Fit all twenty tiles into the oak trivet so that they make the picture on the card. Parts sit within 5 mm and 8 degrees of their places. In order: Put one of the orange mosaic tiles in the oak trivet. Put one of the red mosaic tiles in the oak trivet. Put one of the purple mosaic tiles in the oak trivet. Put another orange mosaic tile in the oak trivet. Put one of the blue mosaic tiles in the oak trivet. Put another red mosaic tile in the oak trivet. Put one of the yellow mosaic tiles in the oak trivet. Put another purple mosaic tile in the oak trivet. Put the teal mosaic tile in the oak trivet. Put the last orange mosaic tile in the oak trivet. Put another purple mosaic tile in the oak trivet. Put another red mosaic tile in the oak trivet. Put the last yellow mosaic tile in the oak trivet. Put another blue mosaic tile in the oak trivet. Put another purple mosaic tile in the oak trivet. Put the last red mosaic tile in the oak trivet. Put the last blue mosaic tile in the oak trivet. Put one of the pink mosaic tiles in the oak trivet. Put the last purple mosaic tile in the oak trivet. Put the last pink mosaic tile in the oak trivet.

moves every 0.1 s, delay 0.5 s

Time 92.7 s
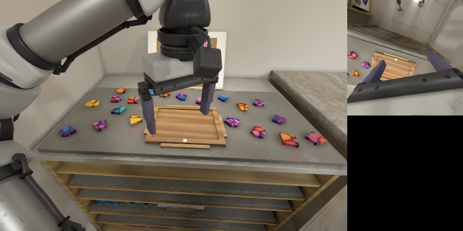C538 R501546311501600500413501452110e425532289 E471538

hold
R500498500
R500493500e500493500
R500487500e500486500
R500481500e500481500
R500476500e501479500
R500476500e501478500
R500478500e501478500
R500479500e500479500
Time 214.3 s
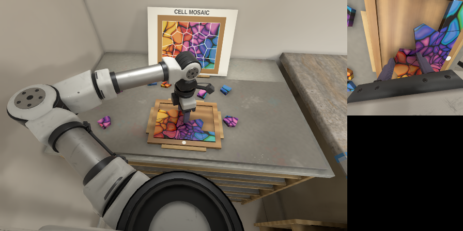C553 R507624348500600501527501404058e427563305 E505553

R492484503
R482482506
R467485510499501500500
R454491514e482505474
R445496517500501500500e482506471
R441499518500501500500e484507472
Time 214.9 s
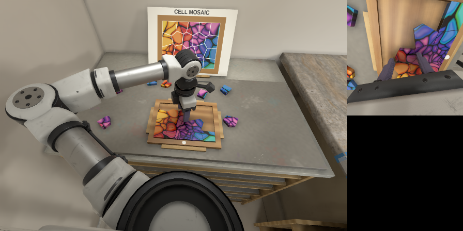C553 R507621348500600501527501404058e427562304 E505553

R439500518500501500500e486505473
R439500518500501500500
R438500519500501501500
R439500519500501501500
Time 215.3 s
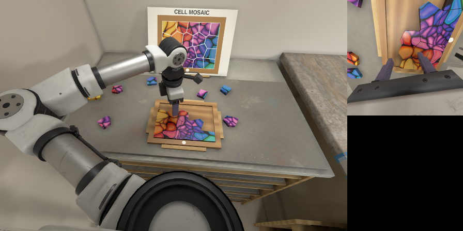C553 R491615353500600500526500403065e420562293 E505553

R439500519501501500500
R439500519501502500500
R438500519
R439502519500501501500
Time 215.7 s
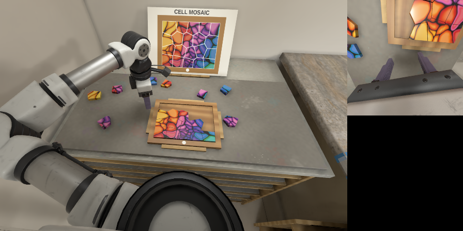C553 R468615360501600500524500403065e416563285 E505553

R441507519500501501500
R444513519
R454514516501501501500
R465512512
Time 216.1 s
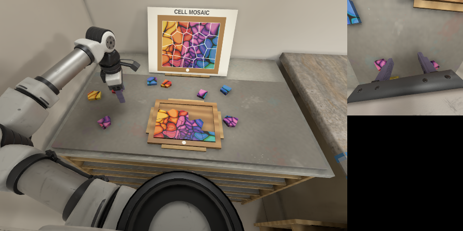C553 R441615368501600501522501402065e415564281 E505553

R479509507
R490506504
hold
hold
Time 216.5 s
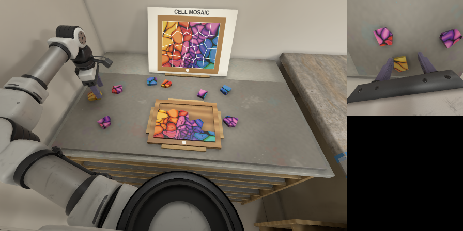C553 R415618376501600500521500402065e416566285 E505553

R501500501
hold
hold
hold
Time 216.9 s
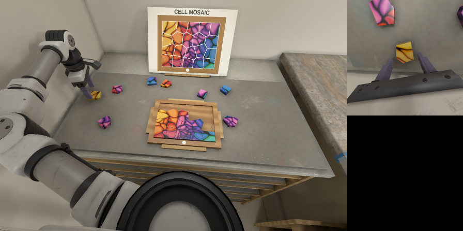C553 R404622379500600501520501402065e418568289 E505553

hold
R500504500
R500507501
R500510501
R500510500
R499507499
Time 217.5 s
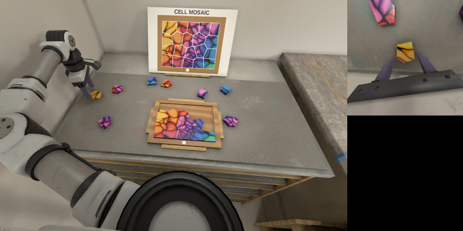C553 R404622379500600501520501402065e418568289 E505553

R499504500500500500481
R501502500
hold
hold
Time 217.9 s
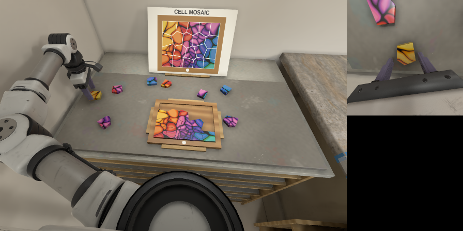C553 R404625380500600501520501402065e418569290 E505553

hold
hold
R500495500
R502489500500499500494
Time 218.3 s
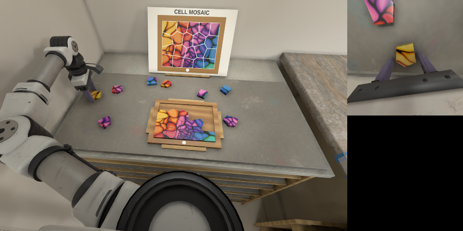C553 R404627380500600501520501402065e418570289 E505553

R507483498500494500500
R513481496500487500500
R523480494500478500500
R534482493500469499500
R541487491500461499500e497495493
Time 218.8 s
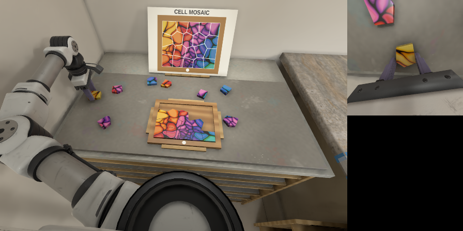C553 R404626380500600501520501402051e418570289 E505553

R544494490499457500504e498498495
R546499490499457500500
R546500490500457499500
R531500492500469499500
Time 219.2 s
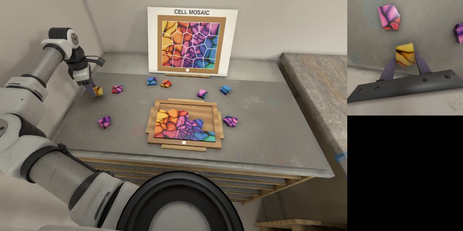C553 R410618378499600501539502408051e417566287 E505553

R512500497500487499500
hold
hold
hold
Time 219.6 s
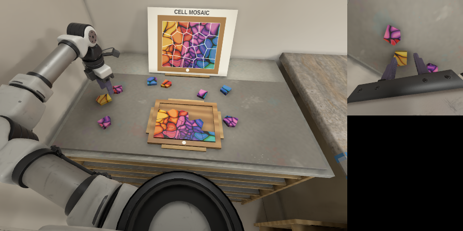C553 R431615373499600501588501453045e416563284 E505553

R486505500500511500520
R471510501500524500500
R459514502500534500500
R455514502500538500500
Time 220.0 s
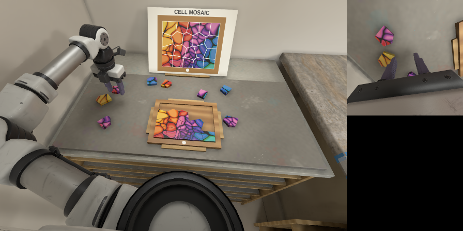C553 R437615372500600501596500472046e416563284 E505553

R466511501500529500500
R482507501500516501500
R493503501
hold
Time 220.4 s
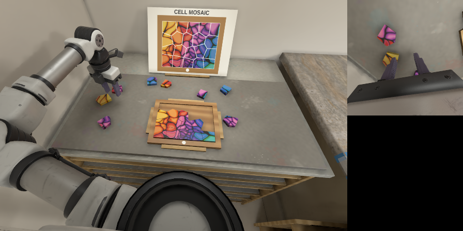C553 R431617372500600501590500456046e415565283 E505553

hold
hold
hold
hold
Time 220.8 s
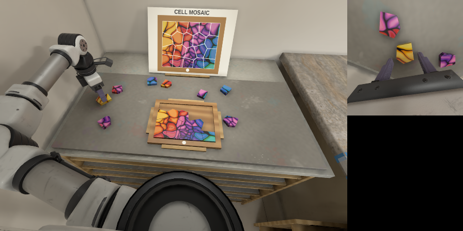C553 R417622373500600501564500423066e415568282 E505553

hold
R500504500
R501507500
R500510499500501499500
R499510499
R499507499500500500500
R500504500500500500481
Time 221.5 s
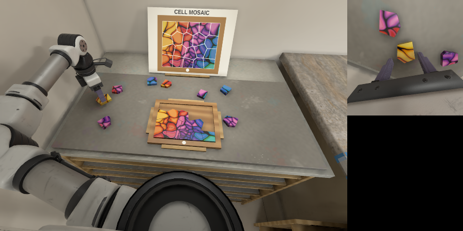C553 R416622373500600501563501423066e415568282 E505553

hold
R501501500
hold
hold
